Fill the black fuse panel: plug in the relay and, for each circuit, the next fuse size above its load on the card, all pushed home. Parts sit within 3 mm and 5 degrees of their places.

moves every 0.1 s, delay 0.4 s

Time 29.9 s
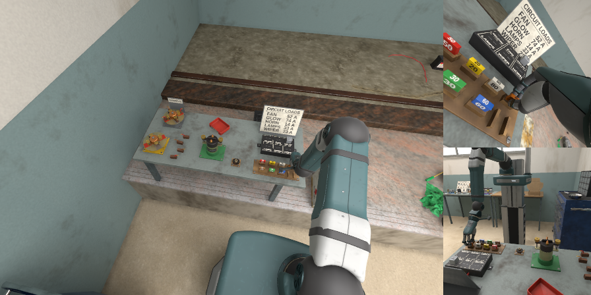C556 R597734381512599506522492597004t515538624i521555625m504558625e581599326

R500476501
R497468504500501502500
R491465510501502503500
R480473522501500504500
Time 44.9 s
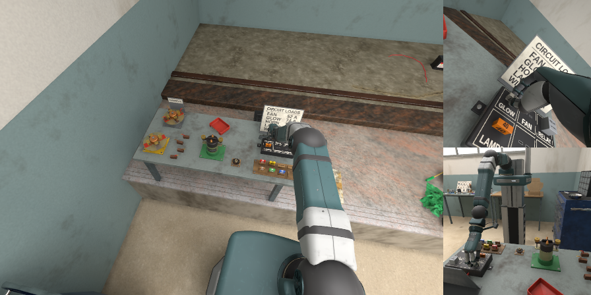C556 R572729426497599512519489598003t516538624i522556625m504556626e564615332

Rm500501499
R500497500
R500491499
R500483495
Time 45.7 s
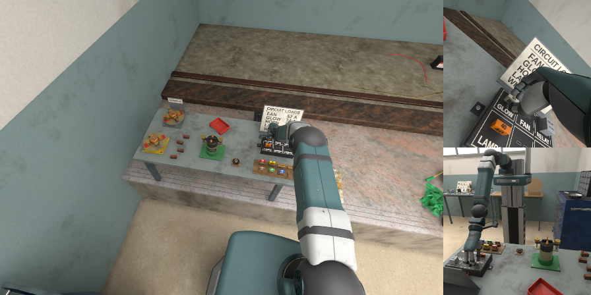C556 R572727426497599512519489598018t515530624i522563625m504564625e563613332

R499507443498498497500
R499509444498498497500
R500511447498498497500
R500517458498498497500
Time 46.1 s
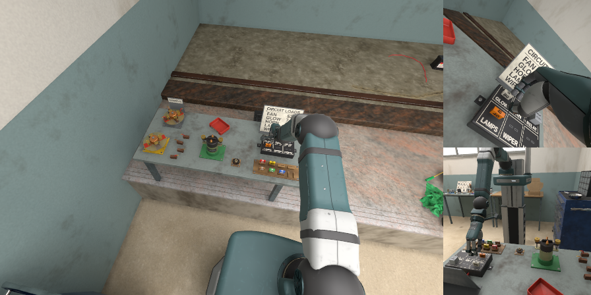C556 R572720416499599512517489598018t515530624i522563625m504564626e564599330

R500525475
R500527490
R501520498499500500500
R501510499
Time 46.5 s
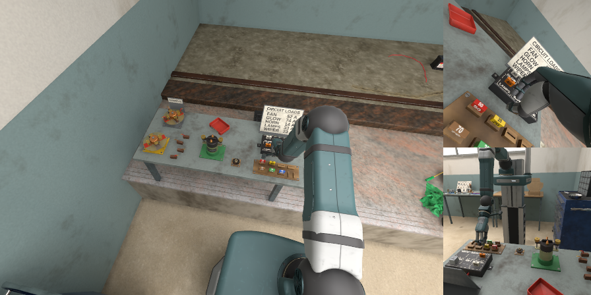C556 R571723395503599510514490599018t515530624i522563625m504564626e565591328

R500503499
hold
hold
hold
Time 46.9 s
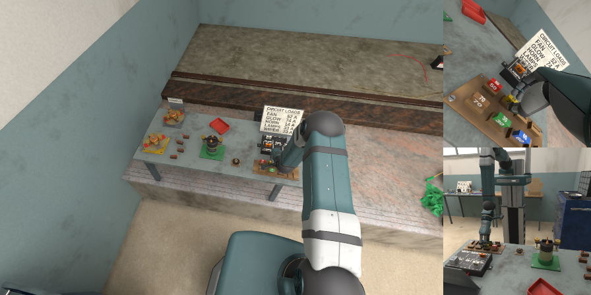C556 R572733385504600508512491599018t515530624i522563625m504564626e566597330

Rt500504501i500497501m500494500
hold
Rt500504500i500496500m500494499
Rm500499499
Rt500506498i499495499m500498499
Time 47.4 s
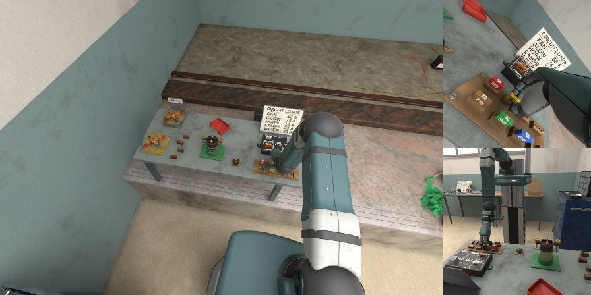C556 R572733385504600508512492599018t515530624i522563625m504564626e566598330

Rt499503500i500497500m500499500
Rt500505499i499497499
Rt501509497i500495498m500497499
Rt502514495i499492497m500496498
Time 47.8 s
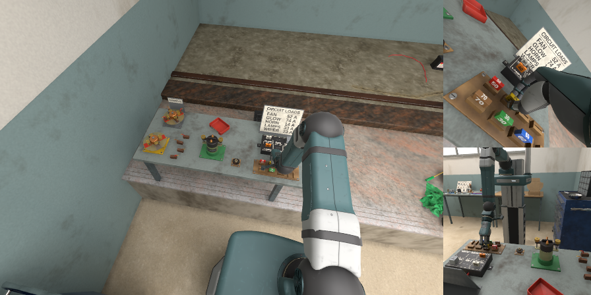C556 R572733385504600508512491599009t516535625i522559625m504557625e566598330

Rm500495498
R500498500i499491497m500494498
R500494500
R500487500t501513495
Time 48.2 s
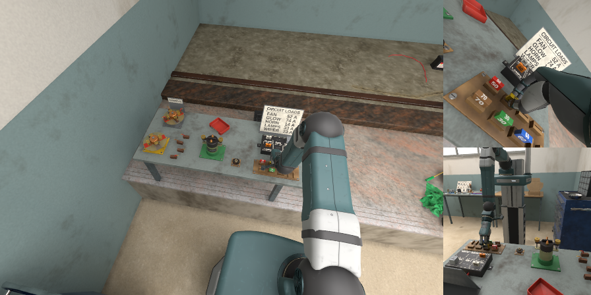C556 R572733385504600508512491599005t515538624i521557625m504557625e566598330

R500479500
R503471503500499499500
R509464508t501511496i500492497m501496498
R519468517499501498500
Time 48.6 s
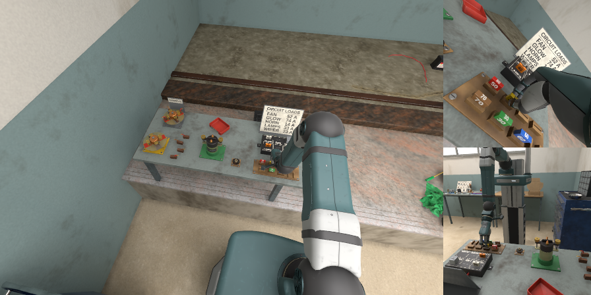C556 R572732385504600508512491599003t516538624i521556625m504556625e566597330

R532480527499502498500
R540492535499503498500
R543498538499503498500
R539504533499503498500t501513496
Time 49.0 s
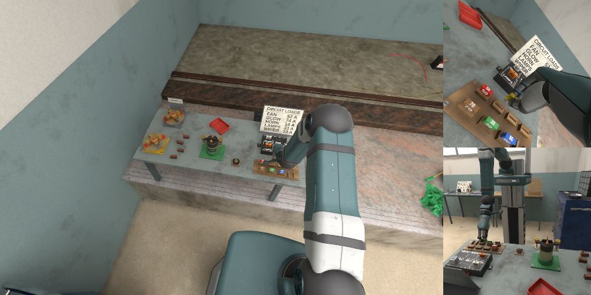C556 R573723386505600508511491599003t516538624i520556625m504556625e566587327

R529513524
R518519514500501499500
R508518506
R503512501t500510496i500493497
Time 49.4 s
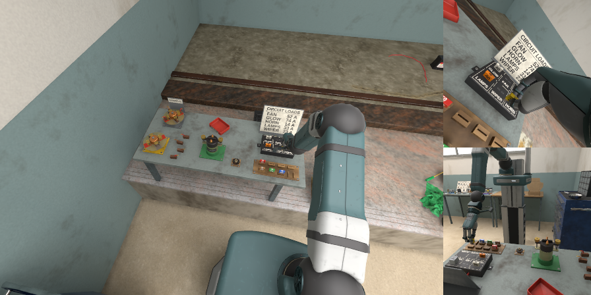C556 R586716398508599506515492599003t516538624i521556625m505556625e572589326

R501506499t500509497i500494498m500496498
Rt500508497i499495498
Rt500509497
Rt500510497i499494498
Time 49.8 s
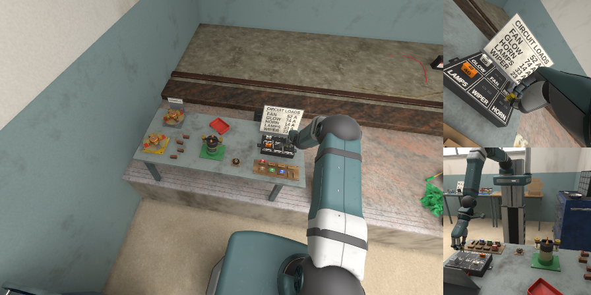C556 R596722407510599505517494598003t516538624i521556625m505556625e576599328

Rt501511496
Ri500493497
hold
hold
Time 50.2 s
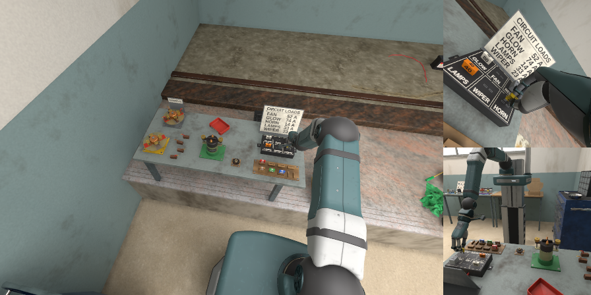C556 R597724407510599505517493598004t515538624i521556625m504556625e576600328

R499502500499498498500t501513496i500492498m500495498
R499504500499496497500t501513495i500492497
R499505500499497498500
R500505499t501512496i499492497
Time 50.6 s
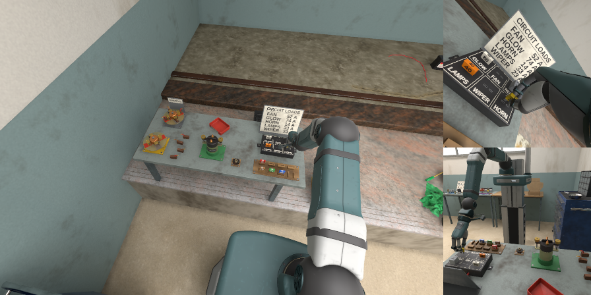C556 R597724407511599505517493598003t516538624i521556625m504556625e576600328

R501504499t501511496i499493498
R502503500t501512496
R502502500i499492497
R502502500t501511496i499493497
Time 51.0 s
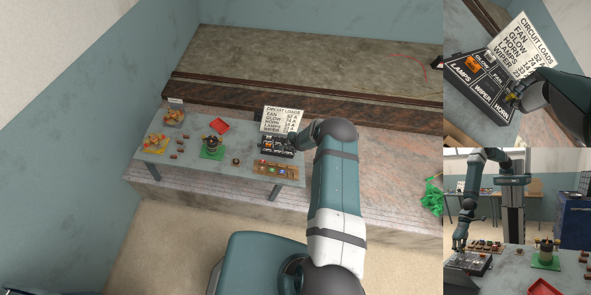C556 R596725407513599505513494599003t516538624i522556625m504556625e576601328

R501502499500500500500
R501501499t500510497i500494498m500496498
hold
Rt501512496i500493498m500495498
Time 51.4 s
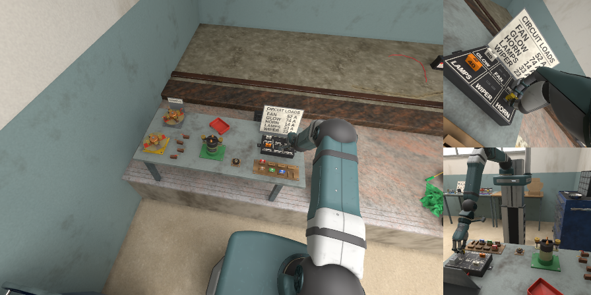C556 R597726407513599504513494599003t516538624i521556625m504556625e576602328

Rt501515494i499491496m500494497
R500503500t503526488i499483493m501490495
R500505500t504534482i498478489m501487493
R501508500
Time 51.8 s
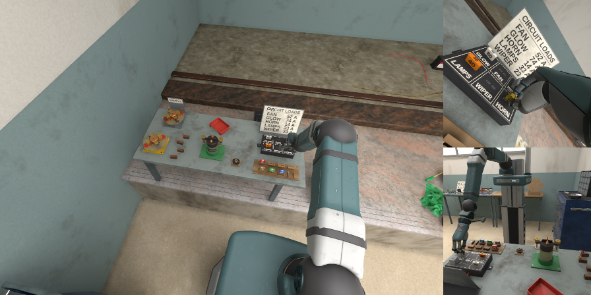C556 R597727407513599504513494599003t516538624i521556625m504556625e576603328

R501511499
R501513499i497478489m501487493
R501515500
R500515500t504534482m501488494
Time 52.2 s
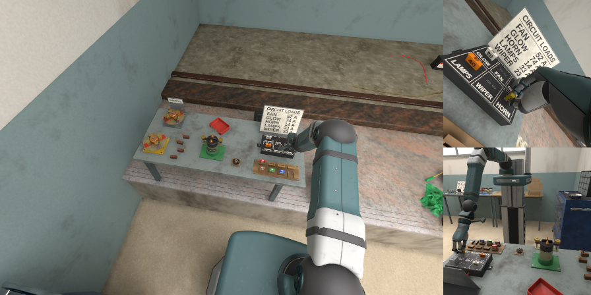C556 R597727407513599505513494599002t516539624i523555625m504555625e576603329

R500517499
R501518499
R501517500
R500512500
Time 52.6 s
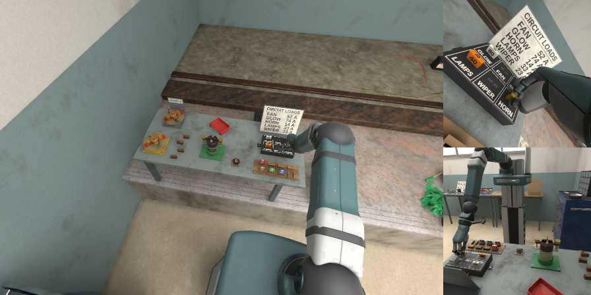C556 R597729408513599505513493599001t516539623i521555625m505555625e577606330

R500506500
R500501500
R500498500
R500498500
